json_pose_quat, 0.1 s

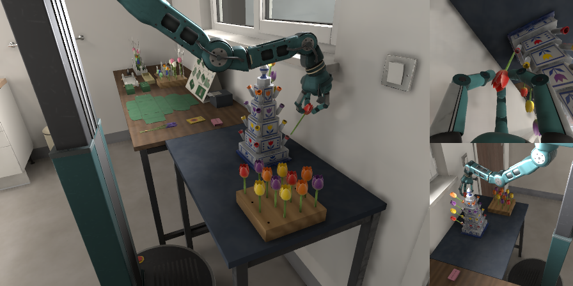R 658 -29 233, 6 40 -92, -66 70 26, 27, tips 0 -21 152, 20 11 152, -19 11 152. Base. Camera 138 -882 608, 18 87 -46, 97 -23 -7
{"arm": {"position": [0.658, -0.029, 0.233], "rotation": [0.099, -0.343, 0.917, 0.179], "gripper": 0.027, "thumb": [0.000, -0.021, 0.152], "index": [0.020, 0.011, 0.152], "middle": [-0.019, 0.011, 0.152]}, "base": [0.000, 0.000, 0.000]}

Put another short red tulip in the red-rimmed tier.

{"arm": {"position": [0.659, -0.027, 0.233], "rotation": [0.104, -0.352, 0.912, 0.183], "gripper": 0.013, "thumb": [0.000, -0.020, 0.152], "index": [0.018, 0.010, 0.151], "middle": [-0.017, 0.010, 0.152]}}
